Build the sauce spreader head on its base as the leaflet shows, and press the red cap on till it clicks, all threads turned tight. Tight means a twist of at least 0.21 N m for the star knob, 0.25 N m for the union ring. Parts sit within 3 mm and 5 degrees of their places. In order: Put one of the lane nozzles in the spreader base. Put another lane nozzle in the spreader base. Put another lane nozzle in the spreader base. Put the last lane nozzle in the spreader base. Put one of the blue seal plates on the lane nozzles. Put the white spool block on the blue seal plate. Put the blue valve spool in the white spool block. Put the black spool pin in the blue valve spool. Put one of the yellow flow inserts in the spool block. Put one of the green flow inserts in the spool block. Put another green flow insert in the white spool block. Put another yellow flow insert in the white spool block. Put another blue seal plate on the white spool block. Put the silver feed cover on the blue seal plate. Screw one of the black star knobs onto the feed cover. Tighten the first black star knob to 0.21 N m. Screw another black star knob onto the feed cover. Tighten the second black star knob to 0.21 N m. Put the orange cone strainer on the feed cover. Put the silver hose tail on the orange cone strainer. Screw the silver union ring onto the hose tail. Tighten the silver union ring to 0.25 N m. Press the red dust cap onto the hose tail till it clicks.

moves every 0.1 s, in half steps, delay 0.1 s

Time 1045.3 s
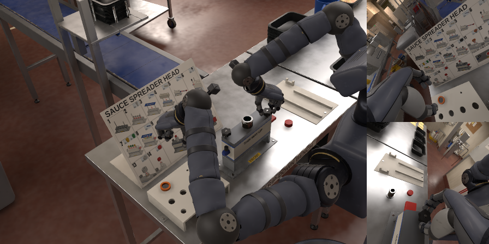C541 R553725515500600500593500537028t515523624i525567626m507566626r490542556l478541551e598643517 L476704464500600500579500438044t515483624i524424625m506424625r490460566l478461559e502686374

R499500498500448500500t500494500i500507500m500508500r500499501l500499501e507510553
R502500499500420500500t500496500i499508499m500508499r500497503l501498503e507524585
R501500502500398500500t500499501i499505500m500505500r500498506l501498505e516520579
R499500503500390500500i499501500
R502500499500388500500
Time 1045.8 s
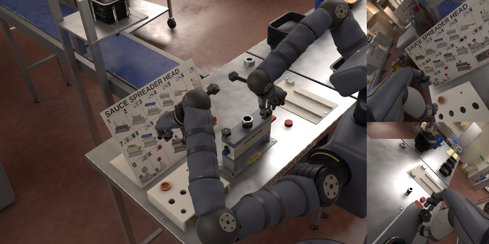C541 R553725515500600500558500581042t515519624i524576625m507575625r490540560l479539554e601646531 L476704464500600500579500439044t515483624i524424625m506424625r490460566l478461559e502686374

R503500497500388500500r500500502l500500502e549508563
R502500499501388502500r500500502
R499500503501388502500r500500502l500500502
R501500502500388500500r500500502
R503500501500388500500r500500502l501500502e576550591
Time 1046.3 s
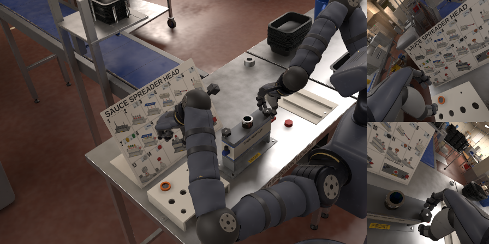C541 R553725515500600500449500586040t515519625i524575626m507575625r490540564l478539558e614649549 L476704464500600500579500438044t515483624i524424625m506424625r490460566l478461559e502686374

R503500501500390500500
R501500502500394500500
R501500502500396500500
R499500503500402500500e550576554
R499500503498408501500
